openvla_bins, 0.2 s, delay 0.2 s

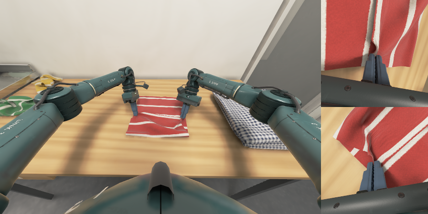R 120 46 588, -23 93 28, -79 -35 50, 2. L -134 34 604, 17 95 27, -10 28 -95, 2. Base. Head 0 43. Camera 1278, 0 -73 -68

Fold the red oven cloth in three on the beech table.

130 128 130 128 128 128 81 127 127 129 128 128 128 81 128 128 128 128 128
